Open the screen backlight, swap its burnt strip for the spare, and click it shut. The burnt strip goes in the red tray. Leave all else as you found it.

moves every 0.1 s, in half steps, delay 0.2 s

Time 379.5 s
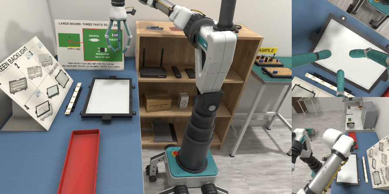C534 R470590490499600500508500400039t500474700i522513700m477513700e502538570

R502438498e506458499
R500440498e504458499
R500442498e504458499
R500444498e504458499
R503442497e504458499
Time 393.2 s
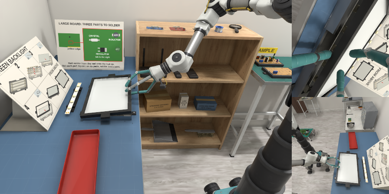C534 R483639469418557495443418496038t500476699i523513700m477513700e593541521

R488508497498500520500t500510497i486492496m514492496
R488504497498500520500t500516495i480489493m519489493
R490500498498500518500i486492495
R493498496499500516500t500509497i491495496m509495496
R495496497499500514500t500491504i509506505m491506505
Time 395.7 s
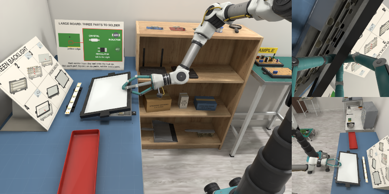C534 R477635469402517494483402499000t500490697i504500698m496500698e591556516

R493450496499500524500
R497438497499500514500i476488487
R498440498
R502458498
hold
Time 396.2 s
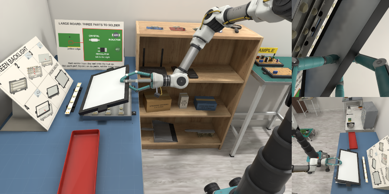C534 R475624468400501494499400500000t500490697i504500698m496501698e591557515

hold
hold
R520496455501500504500
R538496412501498504500
R551498378e491544477
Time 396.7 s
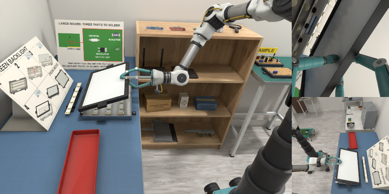C534 R476622467400500494500400500000t500490697i504500698m496501698e591556516

R552496372500498502500
R552498372500498502500
R555498371
R555498371500498502500
R555498371e492568451
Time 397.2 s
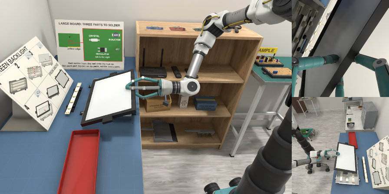C534 R486622440400500492500400500000t500490697i504501698m496501698e589568510

R554498373499496504500
R554498373
R554500373
R555500371500498502500e497572430
R555498371500496502500e496568423
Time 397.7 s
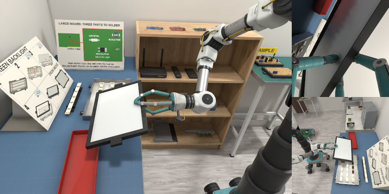C534 R497623413400499490501400500000t500490697i504500698m496501698e588584497

R552498372e497566420
R552502376e502564415
R550506384e504560415
R542518401500498502500e507550422
R536532420e508540434
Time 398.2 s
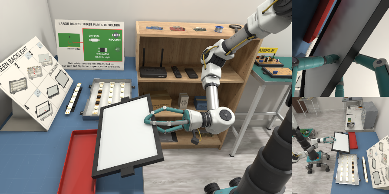C534 R508624386401499489501400500000t500490697i504500698m496501698e588599478

R524544446500498500500
R515550468500498498500
R509550486502498492500
R508544493503500486500
R507538497503500476500
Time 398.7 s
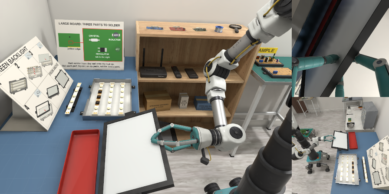C534 R513633374401501488499400500000t500490697i504500698m496500698e590606467

R507534497504500470500
R508532500506500464500
R508532500504500462500e501494513
R508530500504500464500
R506530499505500468500
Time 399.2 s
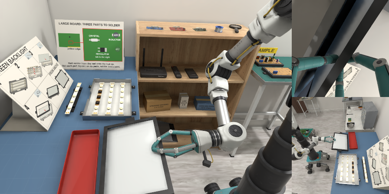C534 R514643374403523488477403497000t500490697i503500698m496500698e592606468

R506528499504500474500
R506526499502500480500
R507524497502500482500
R507522497503500486500t500518493
R504514499502500490500
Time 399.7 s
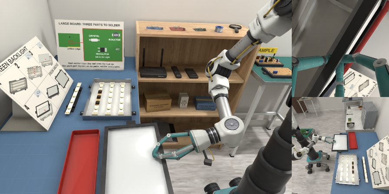C534 R515651374409541489460409495000t500488698i503501698m496501698e592606469

hold
R502502500
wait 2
R500502500t500516493i479488489m521489489
R498500500t500510497i490495495m510495495
R495498497t500497500i507505500m493505500
R495496497t500498501i508505501m492505501
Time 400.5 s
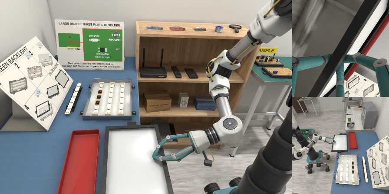C534 R515653374411544489456410495000t500488698i503502698m496502698e592606469

R493492496t500492501i512507502m489507502
R495492497t500496501i506503501m494503501
R495492497t500493500i507504500m493504500
R500492498t500490500i509505500m490506500
R526494502t500489500i510506500m490506500e504498509
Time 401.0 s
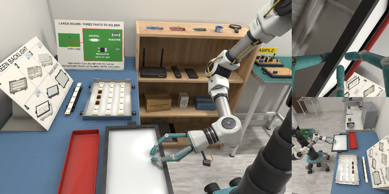C534 R514652373411545489456411494024t500481700i516509699m484509699e592606468

R556496506e519502514
R575490512e528502521
R576478517e531500525
R561454530e524490538
R540432543500502500500e514478550
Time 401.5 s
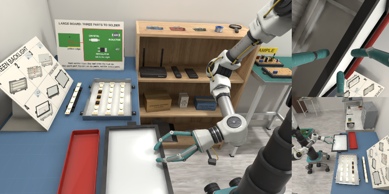C534 R522651375411545489456411494046t500470700i525515699m475515699e595606471

R509424563500502498500e500462567
R479428579501502496500e487448579
R451444594502504492500e478432589
R433456602502504492500e476420593
R424464606502504490500e476408593
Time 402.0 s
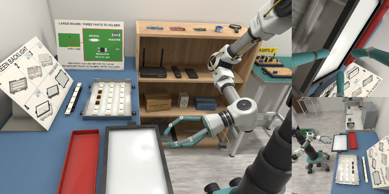C534 R526638387412547490454412495047t500470700i526515699m474515699e595598485

R421470610502504490500e478402591
R423470610501506488500e481396586
R425470609501506488500e484392581
R435472600502504482500
R449478591504502474500
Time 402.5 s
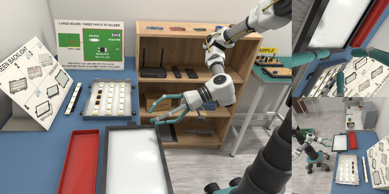C534 R508631414416554494446416496047t500470700i526515699m474515699e591578504

R466482579503502466500
R481488569503502458500
R490490565504500454500
R492490564504500452500
R492492564504500452500
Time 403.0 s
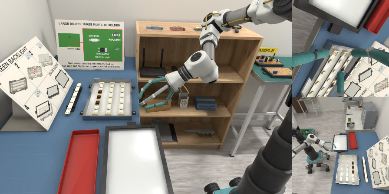C534 R501629432433574496426433495047t500470700i526515699m474515699e588557514

R493494562503500449500
R491494561503500449500
R491494561503500449500
R491494561505500450500
R493496562505500450500
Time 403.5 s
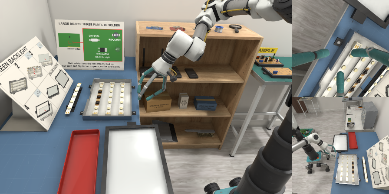C534 R501630445460592497409460494047t500470700i526515699m474515699e585546517

R493498562505500450500
R492498558502500453500
R496496538501500467500
hold
hold
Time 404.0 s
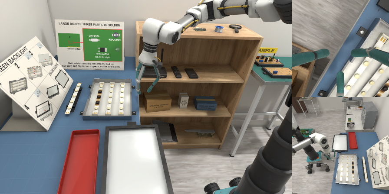C534 R501630459497600499400496493047t500470700i526515699m474515699e578547513

hold
hold
hold
hold
hold
R504500499
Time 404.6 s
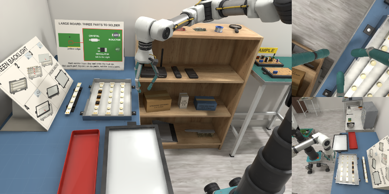C534 R501630460499600500400499493047t500470700i526515699m474515699e577547512

hold
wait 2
B501500500
B507498500
B518493500
B530489500
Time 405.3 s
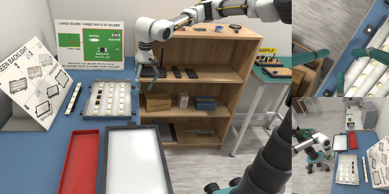C534 R501631460499600500400499493047t500470700i526515699m474515699e576547512

R495502503 B541485500
B550482500
B555479500
B558479500
B558480501
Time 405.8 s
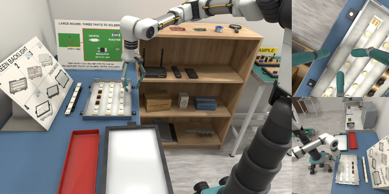C534 R479631462499600500400499493047t500470700i526515699m474515699e552547515

B554481501
B547483500
B539487500
B528491500
B515495500
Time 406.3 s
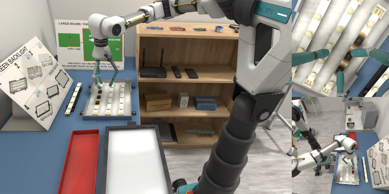C534 R448631465499600500400499493047t500470700i526515699m474515699e523547518

hold
hold
hold
hold
hold
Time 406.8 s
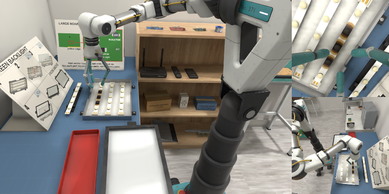C534 R443630465499600500400499493047t500470700i526515699m474515699e519547518

hold
hold
hold
hold
R502528500
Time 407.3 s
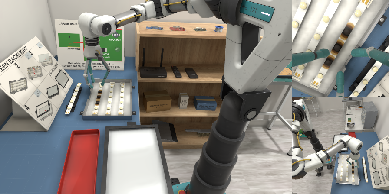C534 R443631466499600500400499493047t500470700i526515699m474515699e519547518

R502558500500502498500
R502576500
R502570500
R502554500
R502540498
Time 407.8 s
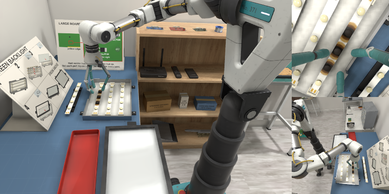C534 R443642466500600500400500494047t500470700i526515699m474515699e518551516

R502530498
R502526498
hold
hold
R502500498
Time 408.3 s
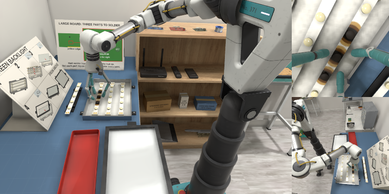C534 R443649466500600500400500494047t500470700i526515699m474515699e518554515

hold
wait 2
Rt500505500i496498500m504498500
hold
Rt500505500i496498500m504498500
Rt500505500i496498500m504498500
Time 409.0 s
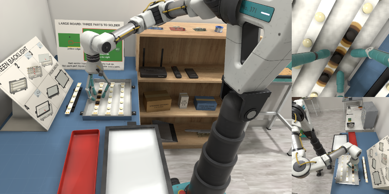C534 R443650466500600500400500494039t500474700i523513699m477513699e518554515

Rt500505500i496498500m504498500
Rt500501500i496498500m504498500
Ri496498500m503498500
Ri497498500m503498500
Ri497498500m503498500
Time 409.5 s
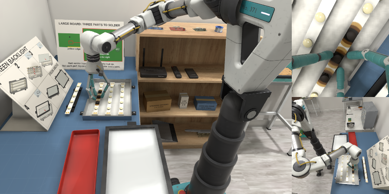C534 R443650466500600500400500494028t500477700i517510699m483510699e518554515

Ri497498500m503498500
Ri497498500m503498500
Ri497498500m503498500
Ri497498500m503498500
Ri496498500m504498500
Ri496497500m504498500
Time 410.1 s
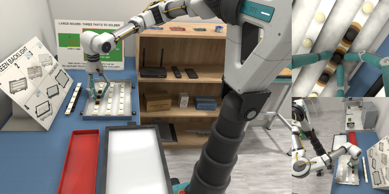C534 R443650466500600500400500494020t500477700i511507699m489507699e518554515

Ri496497500m504497500
Ri496497500m504497500
Ri495496500m504497500
Ri495496500m505496500
Ri495496499m505496499
Rt500505499i494495497m505496497
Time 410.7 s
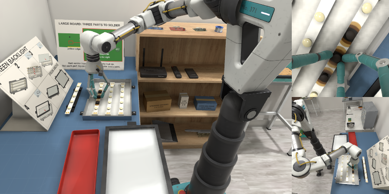C534 R442649466500600500400500494015t500477700i507505701m493505700e518554515

Rt500509498i490493495m509493495
R504496499i491493495
R504492499t500508498i491493496
R504488499
R502484498m508494496
R503466497t500508497i490492495m510492495
R504446493t500510497i488491494m512492495
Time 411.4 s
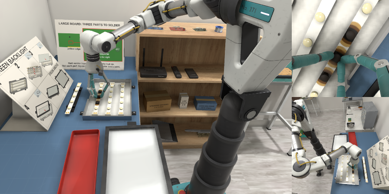C534 R443648466500600500400500494009t500479699i504504700m495504699e518554515

R503434478t500511497i487491494m513491494
R505434458t500511497i486490493m514491494
R507448432
R508466406
R509478385500498498500
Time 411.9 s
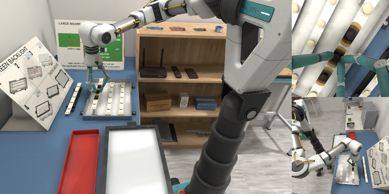C534 R443636458499600500400499494009t500479699i504504700m495504699e516552515

R511486375e451538444
R512490370500498500500e448538437
R512492370500498500500
R510494369
R510496369500498500500
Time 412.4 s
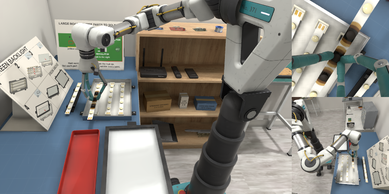C534 R445634434500600500400500492009t500479699i504504700m495504699e506560502

R510498369500496500500
R511498367
R511496367500496502500
R512498370
R512496370e462518402
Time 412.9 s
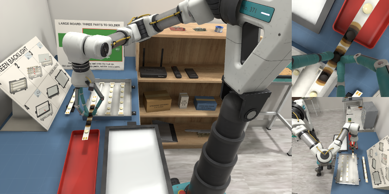C534 R446634406500600500400500490009t500479699i504504700m495504699e495569482

R510496369500498502500
R510496369
R510498369500496500500
R510496369
R510496369
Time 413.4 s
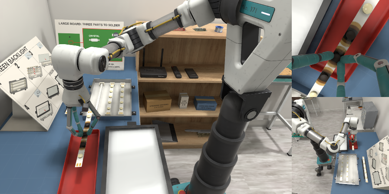C534 R448634378500600500401500489009t500479699i504504700m495504699e487573459

R511498392500498502500
R508496434
hold
hold
hold
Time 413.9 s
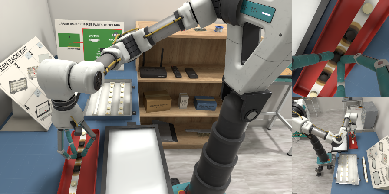C534 R449634358500600501401500487009t500479699i504504700m495504699e485573441

hold
R500528498498500500500
R501554496e508514500
R500570498
R499562496500498500500
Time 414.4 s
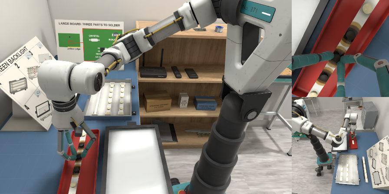C534 R449640358500600500401500487009t500479699i504504700m495504699e486575442

R500548498
R502536498
R502526498
R502522498
hold
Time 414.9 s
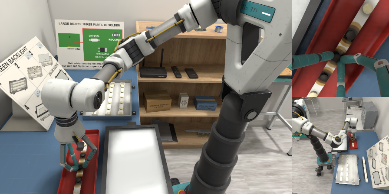C534 R448649358500600500401500486009t500479699i504504700m495504699e488578441

hold
hold
R502500498m513491494
Rt500509498i493494496m507495496
Rt500504500i505501499m496501499
Rt500500501i513506500m488506500
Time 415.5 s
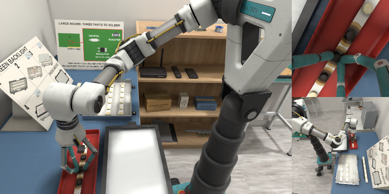C534 R448651358500600500401500486009t500479699i504504699m495504699e488579441

Ri514506501m487506501
Ri512505501m489504501
Ri504501500m496501500
Rt500499500i500499500m499500500
Rt500496500i501501500m498501500
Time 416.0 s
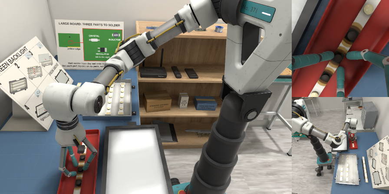C534 R448651358500600500401500486030t500480700i519511700m481510699e488579441

Rt500494500i503502500m497502500
Rt500494500i504503500m496503500
Rt500496500
Rt500496500i504503500m495503500
Rt500494499i507504500m493504500
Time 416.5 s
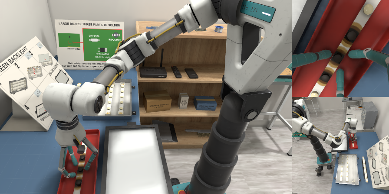C534 R448651358500600500401500486039t500473700i522513699m478512699e488579441

Rm494504500
Rt500499500i505503500m495503500
Rt500502501m497502501
Rm499501501
Ri500500501
Rt500513496i484491496m515491496
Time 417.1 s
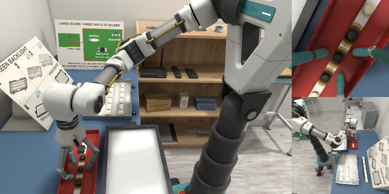C534 R448651358500600500401500486052t500469700i529517699m472516699e488579441

Rt500529491i464479487m535480487
Rt500533488i458475481m542476481
Rt500485504i515509505m485509505
Rt500476507i522513508m477514508
Rt500473507i526516508m474516508
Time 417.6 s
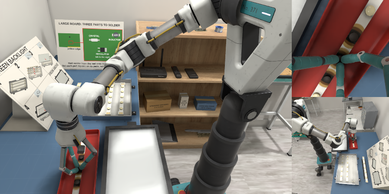C534 R448651358500600500401500486006t500489694i508504693m493504693e488579441

Rt500494502i513507503m488507503
R502494500t500503499i502501500m498501500
R502462502t500506499m501499500
R499424506i497498499m502499499
R494404519m502498500
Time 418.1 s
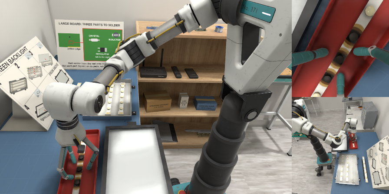C534 R448648358500600500401500486051t500470700i529517700m472516700e488578441

R487412540i498499500m502499500
R479438569500502498500m501499500e487470561
R468460591e494472576
R461480612
R459490622500502500500
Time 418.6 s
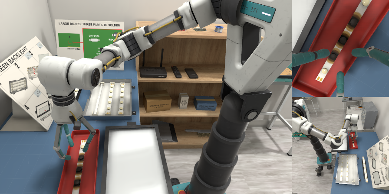C534 R444634368500600499401500487047t500470700i527515700m474515700e485572451

R458496628
R455496629500504500500
R455496629
R455496629
R458496628502502500500e522472578
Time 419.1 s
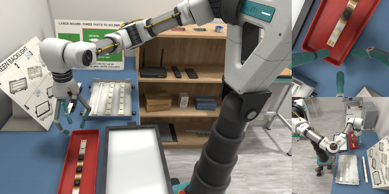C534 R434632399500600499401500489047t500470700i526515700m474515700e489568471

R456496627e521470572
R455496629502504500500e520470566
R455496629e522472560
R455496629
R455496629500502500500
